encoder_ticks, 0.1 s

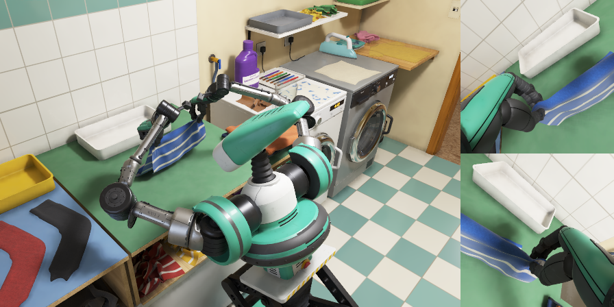R joints 132 48 -83 101 80 -81 48, 605 -146 1034, 9 3 -100, 99 11 9, 0, tips 16 40 123, 23 54 124, 6 53 124, -10 43 56, -22 42 51. L joints 117 35 -63 104 64 -103 64, 576 87 1034, 10 -2 -100, -99 -7 -10, 0, tips 15 -41 123, 22 -54 124, 7 -54 124, -10 -43 56, -22 -41 51. Torso joints 107. Base. Camera -481 728 1791, 60 -58 -55, -70 -72 0
3551,2596,1104,3194,2954,1123,2597,0,16,40,123,23,54,124,6,53,124,-10,43,56,-22,42,51,3383,2445,1326,3231,2772,880,2774,0,15,-41,123,22,-54,124,7,-54,124,-10,-43,56,-22,-41,51,107,0,0,2048

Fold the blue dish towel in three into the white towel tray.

3591,2562,1091,3140,2961,1125,2590,0,18,55,117,21,46,121,6,46,121,-10,43,56,-22,42,52,3411,2430,1337,3175,2766,891,2729,0,17,-56,117,22,-47,122,6,-47,121,-11,-43,56,-21,-41,51,105,0,0,2048
